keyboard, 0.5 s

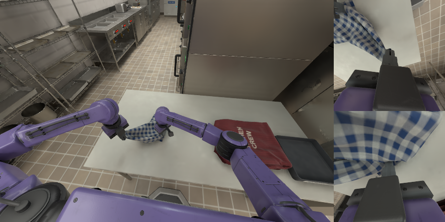R -25 676 368, -1 100 0, 73 1 68, 0. L -226 519 266, 1 100 0, -67 0 -74, 2. Base. Head 8 50. Camera 691, 0 76 64, 100 0 0

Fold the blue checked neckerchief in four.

R> a2 s2 z3 L> x2
